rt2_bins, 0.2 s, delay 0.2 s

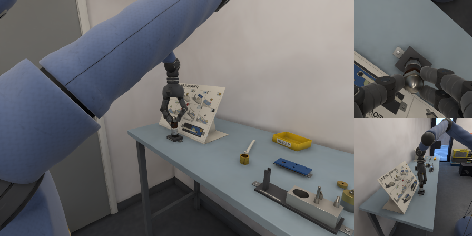R 740 131 119, -1 0 -100, -50 86 0, 20, tips 0 -23 176, 15 19 177, -15 21 178. Base. Camera 141 -574 389, 63 72 -28, 74 -67 -3

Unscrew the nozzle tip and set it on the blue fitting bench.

0 128 128 128 128 128 205 245 128 128 128 128 128 128 128 128 128 128 128 128
